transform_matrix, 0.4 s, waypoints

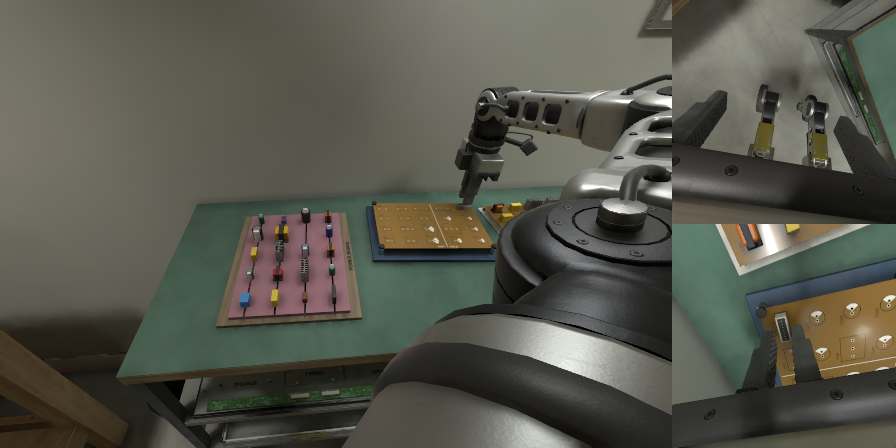R 226 -702 887, 0 0 -100, -64 76 0, 17. L 388 113 1022, 0 0 -100, 0 -100 0, 110. Base. Head -50 40. Camera 95 -65 1275, 49 -59 -64, -77 -64 0
right matrix: -0.765 -0.644 0.000 0.226 -0.644 0.765 0.000 -0.702 0.000 -0.001 -1.000 0.887; gripper: 0.017
left matrix: 1.000 0.002 0.000 0.388 0.002 -1.000 0.000 0.113 0.000 0.000 -1.000 1.022; gripper: 0.110
base: 0.000 0.000 0.000
head: -0.875 0.691

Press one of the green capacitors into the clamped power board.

right matrix: -0.567 -0.824 0.001 0.243 -0.824 0.567 -0.001 -0.650 0.001 -0.002 -1.000 0.901; gripper: 0.026
